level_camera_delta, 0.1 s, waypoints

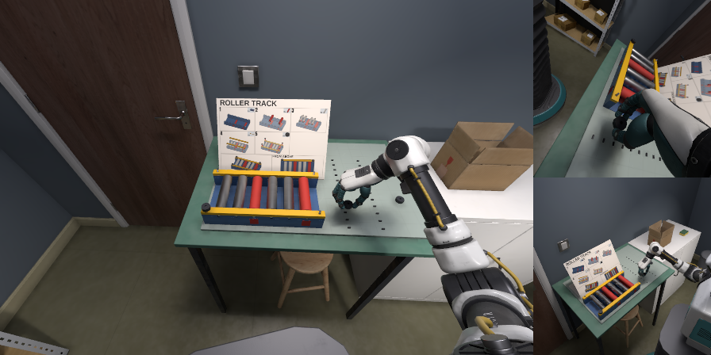R 246 538 425, 2 100 -4, -98 3 18, 20, tips 15 28 124, 24 63 126, 6 63 125, -10 42 56, -22 42 51. Base. Camera 653, 0 71 71, 100 0 0

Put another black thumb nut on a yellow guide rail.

R432486491501494501486t501514496i499493498m501493498r500502499l501499500 B501500500
